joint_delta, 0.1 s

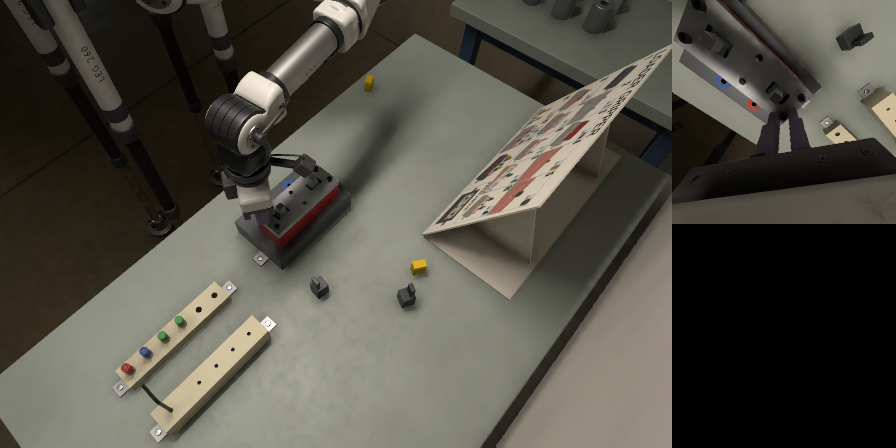R joints -39 96 89 122 85 88 42, 618 -156 102, 0 1 -100, 82 -57 -1, 14. Torso joints 669. Base. Camera 1019 -389 823, -35 36 -87, 74 67 -2

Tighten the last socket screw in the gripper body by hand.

R499512507499492487218500
